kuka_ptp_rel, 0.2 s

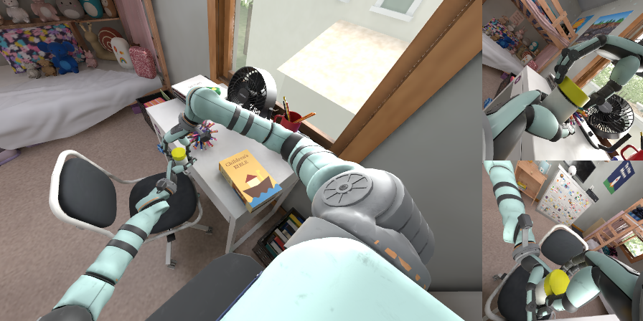R joints 45 46 -25 102 97 -91 11, 514 -171 883, -4 -1 -100, 53 85 -3, 39, tips 13 14 104, 18 66 106, 3 65 105. L joints 46 0 -52 55 4 17 111, 508 -210 832, -10 -99 6, -99 11 5, 0, tips 14 -30 105, 19 -40 95, 5 -31 86. Torso joints 220. Camera 132 -55 1336, 41 -46 -79, -65 -75 10

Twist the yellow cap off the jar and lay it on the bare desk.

R: PTP_REL {A1 4.99, A2 -1.45, A3 -1.84, A4 -10.14, A5 16.68, A6 -8.60, A7 -22.08}
R: GRIP(24.5)
L: PTP_REL {A1 -0.05, A2 0.01, A3 0.01, A4 0.07, A5 -0.01, A6 -0.03, A7 -0.02}
L: GRIP(0.2)
